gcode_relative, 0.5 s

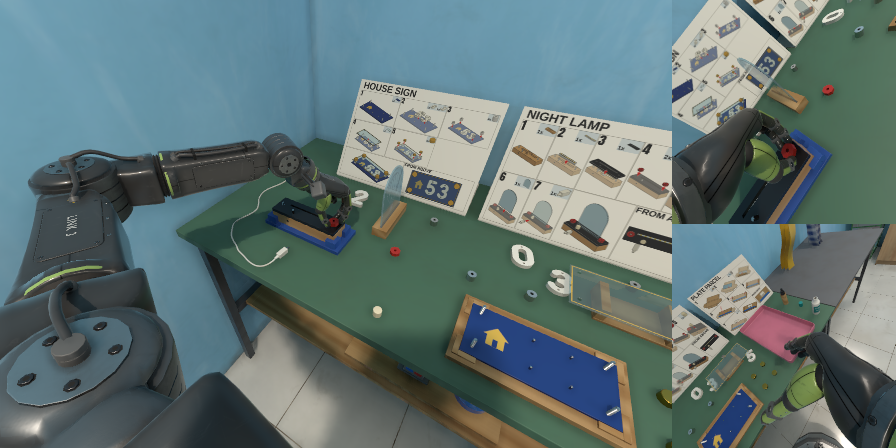R 323 -363 1107, 55 52 -65, 47 -84 -27, 96, tips 15 -12 123, 21 106 124, 4 106 125, -13 107 122, -28 104 102. L 500 394 848, 0 1 -100, -95 31 0, 17, tips 17 -30 123, 23 -63 125, 6 -60 125, -10 -41 57, -21 -40 52. Base. Head 39 41. Camera 86 53 1306, 59 47 -66, 63 -78 0

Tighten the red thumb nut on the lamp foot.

T1 G91 G1 X0.0 Y-0.4 Z-0.1
T2 G91 G1 X0.2 Y0.1 Z0.1 A0.1 B0.1 C-45.0 S1.9
T2 M100 (thumb) -0.9 -1.7 -0.7
T2 M100 (index) 0.8 1.1 -0.1
T2 M100 (middle) 0.2 1.0 -0.6
T2 M100 (ring) -0.5 -2.3 -1.5
T2 M100 (little) -0.3 -0.9 -1.0
